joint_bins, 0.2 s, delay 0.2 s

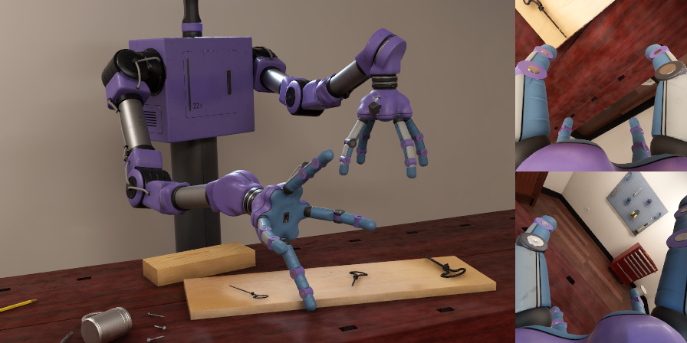R joints 32 14 69 20 -23 93, 918 -407 158, 99 -7 -15, -7 -100 0, 195, tips 0 -110 179, 146 0 158, 0 109 179, -151 0 153. L joints 70 -21 42 54 -150 148, 739 8 213, 0 0 -100, -36 -93 0, 195, tips 0 110 179, 110 0 179, 0 -110 179, -110 0 179. Camera 1701 -1287 490, -73 67 -18, 68 73 -3

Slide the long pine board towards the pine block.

138 130 123 139 114 119 255 128 128 128 128 128 128 128 128 128 128 128 128 127 128 129 129 127 129 255 128 128 128 128 128 128 128 128 128 128 128 128
